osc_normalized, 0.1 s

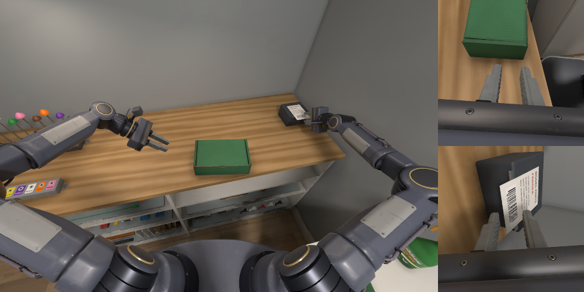R 721 -442 94, 82 11 -56, 55 12 83, 30. L 478 208 163, 1 -74 -67, -100 -1 0, 24. Base. Head 0 50. Camera 50 0 673, 64 0 -77, 0 -100 0

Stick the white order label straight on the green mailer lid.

[0.050, 0.009, -0.027, -0.010, -0.001, 0.001, 0.64, 0.000, 0.000, 0.000, 0.000, 0.000, 0.000, 0.56, 0.000, 0.000, 0.000, 0.000, 0.000]
